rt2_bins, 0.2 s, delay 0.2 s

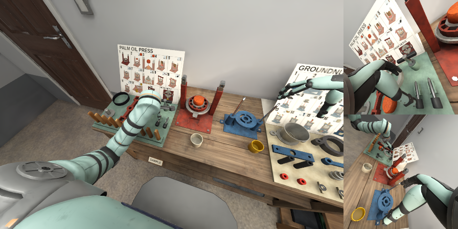R 466 -255 293, -1 0 -100, 50 87 0, 81, tips 13 -10 103, 18 89 104, 3 90 105. L 464 222 96, 0 -1 -100, -89 -46 0, 72, tips 13 3 105, 18 -81 105, 3 -81 105. Base. Head 18 46. Camera 150 24 569, 54 21 -81, 30 -95 -5

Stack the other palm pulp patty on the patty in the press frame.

0 128 128 128 128 128 128 0 128 128 128 128 128 128 128 128 128 120 163 119 127 128 143 29 128 128 128 128 128 128 128 128 128 128 128 128 128 128
